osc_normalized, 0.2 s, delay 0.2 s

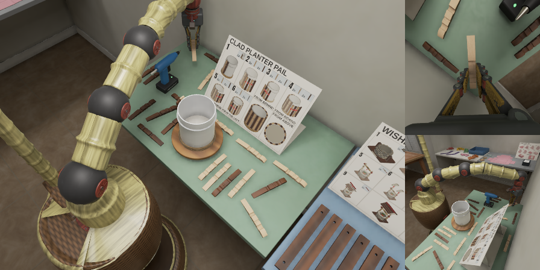R 806 338 87, 2 1 -100, -74 68 -1, 18. Base. Camera 23 -472 1001, 40 38 -83, 69 -72 0

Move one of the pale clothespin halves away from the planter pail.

[0.001, -0.017, -0.140, -0.005, 0.010, 0.075, 0.78, 0.000, 0.000, 0.000]
